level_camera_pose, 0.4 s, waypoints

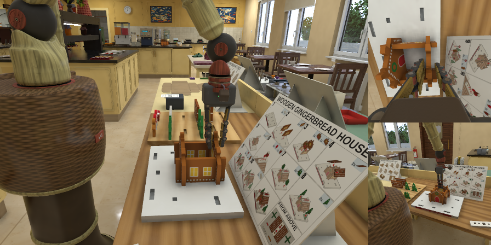R 102 315 677, 0 100 -1, 100 0 7, 27. Base. Camera 445, 0 35 94, 100 -1 0
R526579419500600499600500507027 B500500500

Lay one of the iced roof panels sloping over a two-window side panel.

R525568422500600499600500507027
